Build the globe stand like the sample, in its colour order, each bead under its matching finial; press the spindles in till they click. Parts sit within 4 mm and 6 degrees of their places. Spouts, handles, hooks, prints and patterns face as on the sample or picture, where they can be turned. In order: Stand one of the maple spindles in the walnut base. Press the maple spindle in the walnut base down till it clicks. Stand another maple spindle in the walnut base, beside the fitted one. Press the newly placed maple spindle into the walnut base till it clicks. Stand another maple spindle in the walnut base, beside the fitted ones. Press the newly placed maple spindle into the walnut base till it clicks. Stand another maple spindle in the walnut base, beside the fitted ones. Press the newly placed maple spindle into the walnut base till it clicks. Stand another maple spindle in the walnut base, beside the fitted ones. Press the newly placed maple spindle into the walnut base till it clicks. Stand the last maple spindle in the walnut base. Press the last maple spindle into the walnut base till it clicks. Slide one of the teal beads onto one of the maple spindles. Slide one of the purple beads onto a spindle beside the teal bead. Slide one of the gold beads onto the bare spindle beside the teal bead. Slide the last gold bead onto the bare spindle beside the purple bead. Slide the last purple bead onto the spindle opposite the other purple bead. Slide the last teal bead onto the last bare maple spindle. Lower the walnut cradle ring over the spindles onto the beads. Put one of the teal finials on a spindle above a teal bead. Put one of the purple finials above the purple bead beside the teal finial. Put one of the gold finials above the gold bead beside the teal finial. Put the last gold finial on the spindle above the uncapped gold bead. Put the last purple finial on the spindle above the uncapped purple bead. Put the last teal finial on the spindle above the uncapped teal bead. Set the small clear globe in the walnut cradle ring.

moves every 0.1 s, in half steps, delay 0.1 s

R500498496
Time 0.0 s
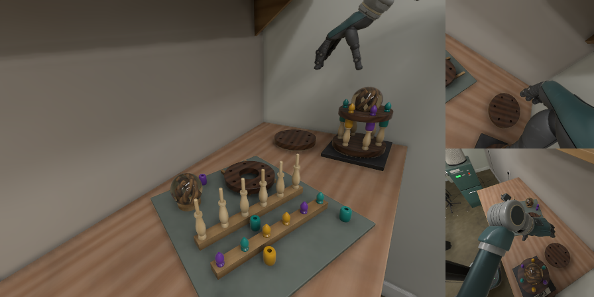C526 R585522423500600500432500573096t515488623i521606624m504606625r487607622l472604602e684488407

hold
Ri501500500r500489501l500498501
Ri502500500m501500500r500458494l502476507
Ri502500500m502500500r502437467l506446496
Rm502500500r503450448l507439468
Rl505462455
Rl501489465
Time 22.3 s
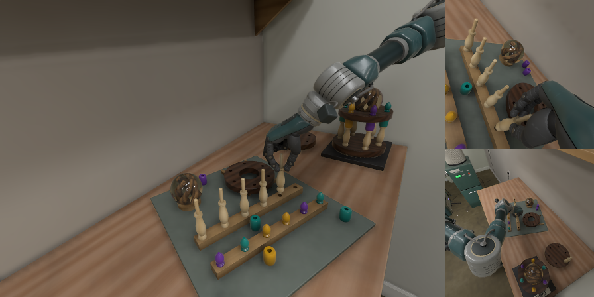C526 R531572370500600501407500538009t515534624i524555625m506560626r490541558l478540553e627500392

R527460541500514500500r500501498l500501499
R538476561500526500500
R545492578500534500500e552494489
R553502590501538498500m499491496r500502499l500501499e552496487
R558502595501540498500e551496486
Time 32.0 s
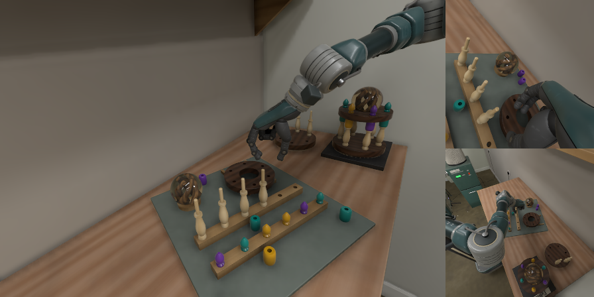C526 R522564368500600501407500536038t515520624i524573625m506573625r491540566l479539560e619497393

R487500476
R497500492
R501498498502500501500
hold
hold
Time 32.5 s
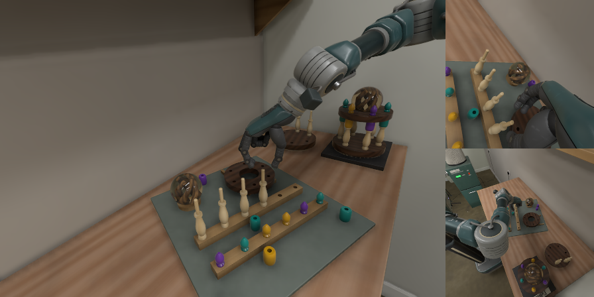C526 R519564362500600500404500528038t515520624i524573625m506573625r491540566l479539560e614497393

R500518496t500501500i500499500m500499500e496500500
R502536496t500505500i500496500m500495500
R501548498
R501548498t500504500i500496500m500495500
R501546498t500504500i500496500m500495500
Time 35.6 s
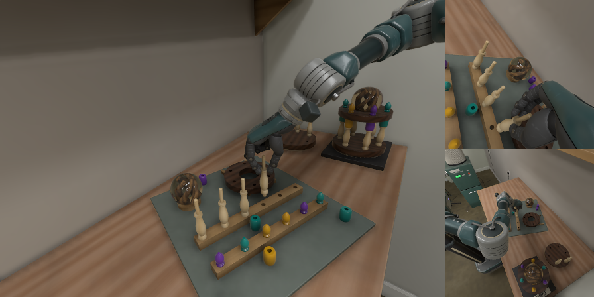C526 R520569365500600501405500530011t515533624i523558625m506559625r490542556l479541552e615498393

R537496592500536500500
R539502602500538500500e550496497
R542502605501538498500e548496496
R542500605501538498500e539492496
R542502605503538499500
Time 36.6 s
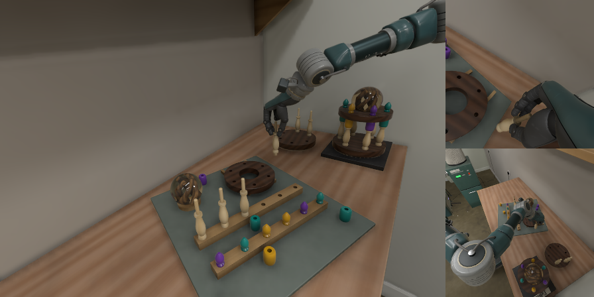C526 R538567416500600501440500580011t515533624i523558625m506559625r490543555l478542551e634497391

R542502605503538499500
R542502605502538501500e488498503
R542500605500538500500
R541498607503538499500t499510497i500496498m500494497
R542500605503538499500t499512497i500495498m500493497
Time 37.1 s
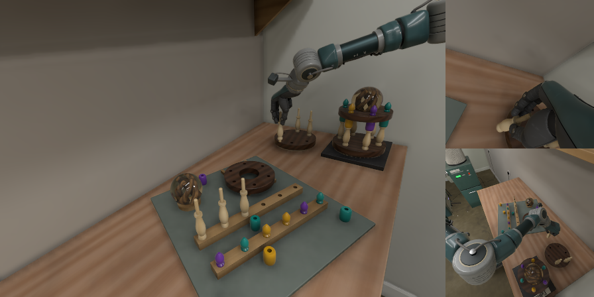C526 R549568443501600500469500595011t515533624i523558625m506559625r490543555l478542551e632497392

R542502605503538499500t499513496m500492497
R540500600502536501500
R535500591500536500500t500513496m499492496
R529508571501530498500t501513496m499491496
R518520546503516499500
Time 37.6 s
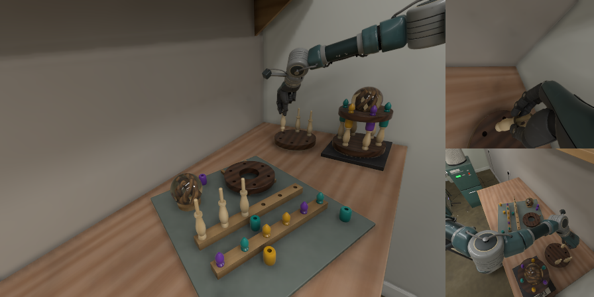C526 R558569470501600500501500600010t514533624i524557625m506559625r490543555l478542551e621499393

R510524520503506499500
R506512505t500508498i499498500m500494497
hold
R500498496i499498499
hold
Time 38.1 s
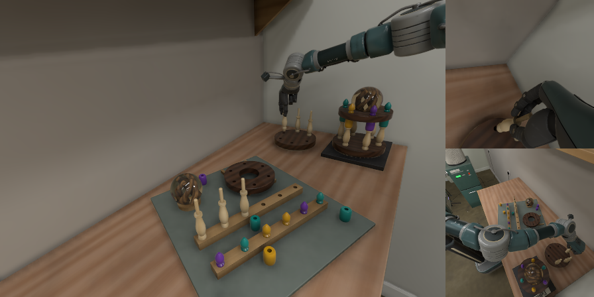C526 R561572477502600500509499600010t515533624i524557625m506559625r490543555l478542551e615502393

hold
R500502496503500503500
R500508496504500506500
R503510495
R502508496
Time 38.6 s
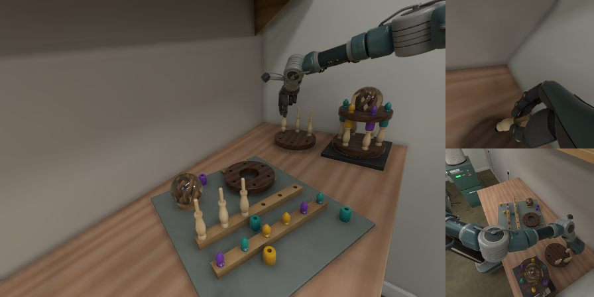C526 R561574477500600502509498600011t514532624i523557625m506559625r490543555l478542551e616503393

R502508496
R500508496
R500512496t501510497m500493497
R502518496t501512496i500497499
Rt501513496m500493497
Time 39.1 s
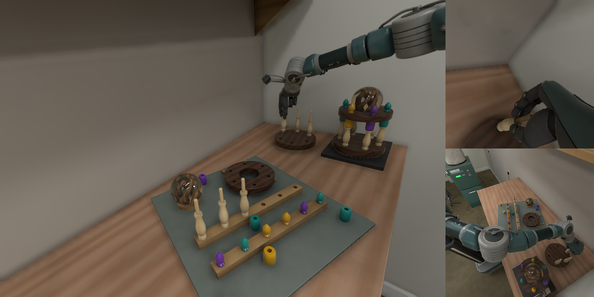C526 R561575477499600502509498600010t515532624i523557624m506558624r490543555l478542551e615504393

Rt500508498i499496499
R501498494t499504499i499497499
Rt500506499i499496499
Rt500504499i499498499m500496498
hold
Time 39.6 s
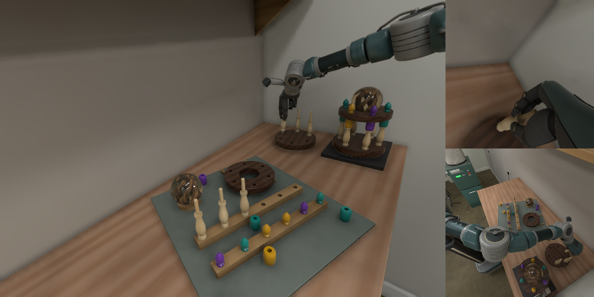C526 R561578477499600502509498600005t515536623i523556624m506556624r490543555l478542551e615505392

R500498496t500506498i499497499
R500492496t500505498i500498499
R499488497
R501488498t500505499
hold
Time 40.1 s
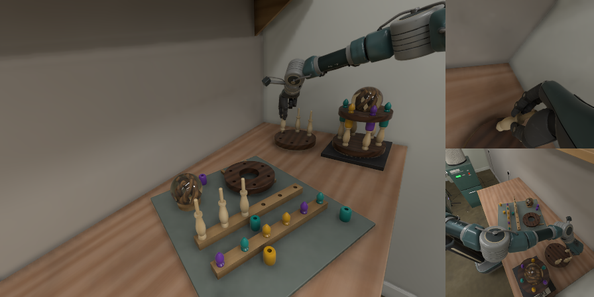C526 R561577477499600502509498600006t515536623i524556624m506556624r490543555l478542551e615504392

hold
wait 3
R501496494
hold
hold
hold
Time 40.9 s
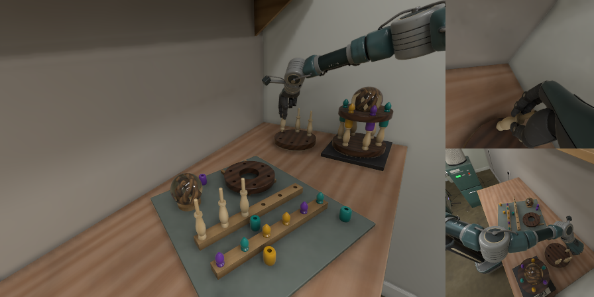C526 R561576477499600502509498600006t515536624i524556624m506556624r490543555l478542551e615504392

R502498496502500496500
R503498495503500493500
R501500494502500490500i499497500m499496499
R499502493502500492500
R501504494501500494500
R503506495502500496500t501507498i499495498m500496498
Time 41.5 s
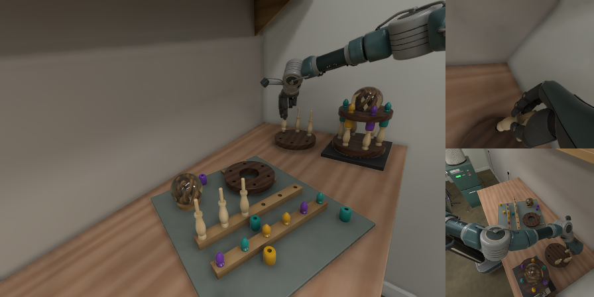C526 R561576477505600503509496600006t515536624i523556625m506556624r490543555l478542551e613504392

R503506495
R501508494
R500510496
R502514496
hold
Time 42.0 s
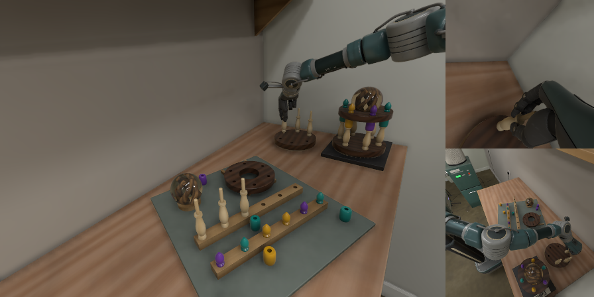C526 R561579476506600504509495600005t515535624i523555624m506556624r490543555l478542551e613505392

hold
hold
R500500496
hold
hold
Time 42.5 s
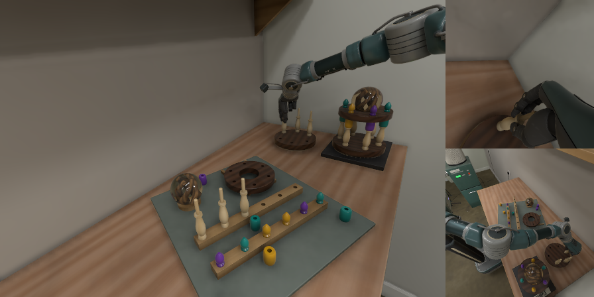C526 R561580476506600504509495600005t515535624i523555624m506556624r490543555l478542551e612506392

R502502496t500504499i500498499m500498499
Rt499500500i500499500m500499500
Rt500499500i500501500m500501500
Rt500498500i500502500m500502500
Rt500498500i500503500m500503500
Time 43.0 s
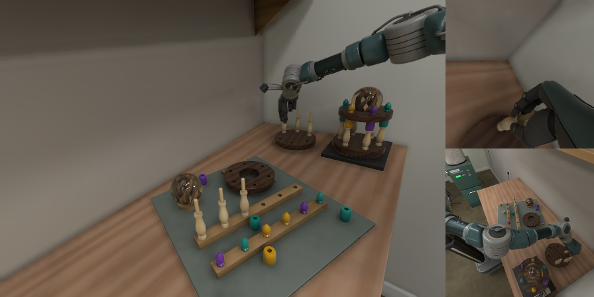C526 R561580476506600504509495600007t515534624i523556624m506556624r490543555l478542551e612506392

Rt500497500i500503500m500503500
R501484494499500502500t500493500i500509501m500509501r500498504l500498503
R501470494497500507500l500499503
R503460495496500509500i500507501m500507501r500498507l501498506
R503466495496500509500r500500504l500499503
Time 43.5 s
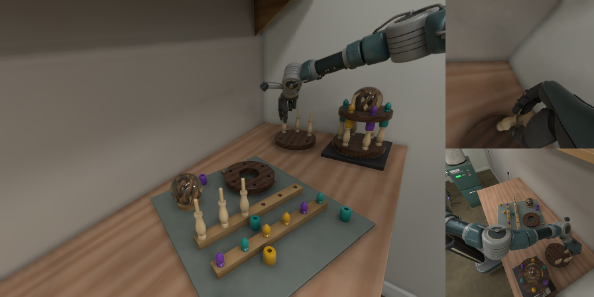C526 R561578476504600503509497600022t515527624i524565625m506565625r490542558l478541553e613505392

R500476496r500500504l500500503
R500490496l500500502
Rr500500502
Rr500500502
Rl500500501
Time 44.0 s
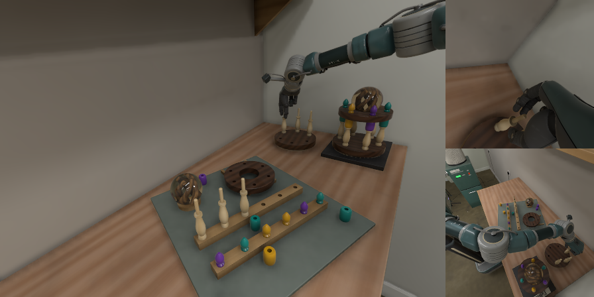C526 R561574476501600501509499600027t515526624i524567626m506568625r490541564l478540558e616503393

Rt500504500i500495500m501495500r500499501l501499502
Rr500499501
Rt500504500i500494500m500495500
Rt500504500i500494500m500495500
Ri500494500m500495500
Rt500503500i500494500m500495500
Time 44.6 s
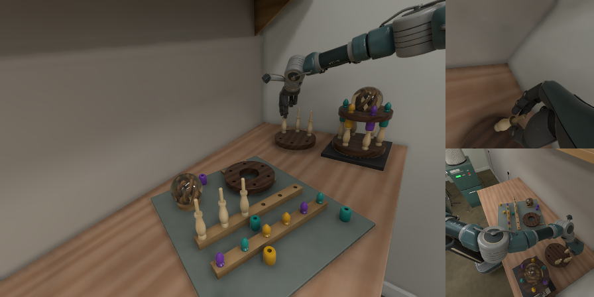C526 R561574476501600501509499600016t515530624i524561626m506562625r490540566l479539560e616503393

Rt500504500i500494500m500495500
Rt500504500i500494500m500495500
Rt500504500i500495499m500495500
Rt500504500i500497499m500495500
R500500496t500501500m500499499
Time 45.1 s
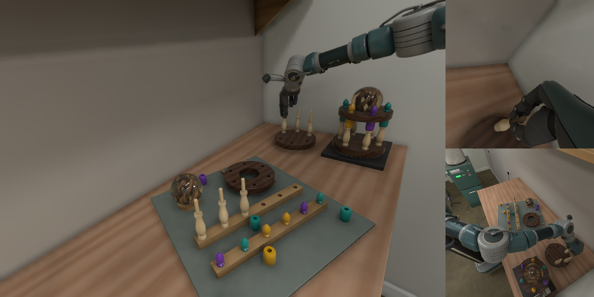C526 R561574476501600501509499600002t515536624i524552626m507554626r490540566l479539560e616503393

Rt501505498i499497499m500498498r500500499l500500499
Rt501510496i498494498m499496497r500500497l500500497
R502500496t501514495i498492497m499494497l501500497
R503500495r500500497
R503500495r500500497l501501497
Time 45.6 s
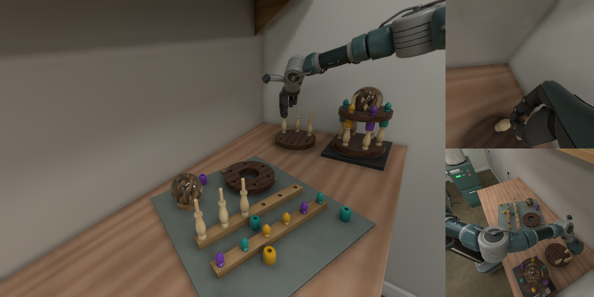C526 R561574476501600501509499600000t515539623i523549625m506552625r490540564l479539557e616503393

R502502496t501509497r500500497
Rm500495498r500500497l500500498
R500508496t501504499i499498500m500497499r500500497l500500498
R501516494t501505498i499497499l500500498
R503522495t501506498m500497499r500501498l500501498
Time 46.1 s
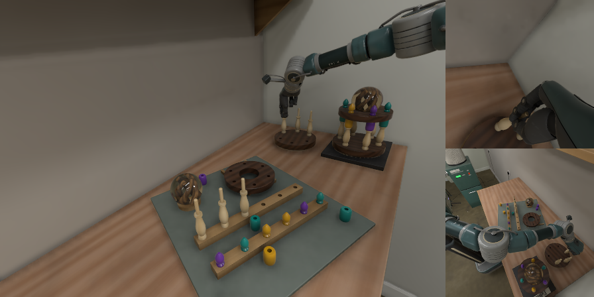C526 R561575476500600501509499600000t515542622i524548625m506549624r491540560l479539554e616504393

R503530495498500499500t501509497i498496498m500497499
R504532495r499501498l500501499
R505536494t502511496i499496498m500498499r499501499l500501499
R505538494t503512496
hold
